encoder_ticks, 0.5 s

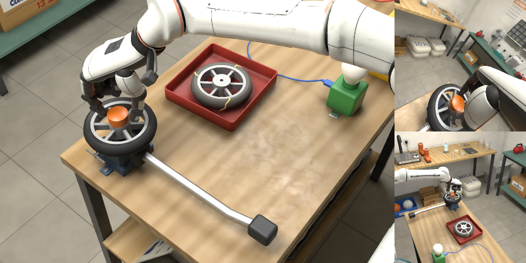R joints -7 22 82 4 48 -41, 743 152 145, -1 -1 -100, 90 44 -1, 29, tips 20 32 176, 21 101 178, 9 63 91, -14 59 80, -31 59 73. Torso joints 421. Camera 171 565 878, 42 -49 -76, -77 -64 -1
1964,2301,2985,2097,2597,1582,29,20,32,176,21,101,178,9,63,91,-14,59,80,-31,59,73,421

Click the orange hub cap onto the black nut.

1965,2297,2963,2080,2627,1583,46,21,18,177,21,115,178,9,62,105,-14,57,92,-31,56,82,421
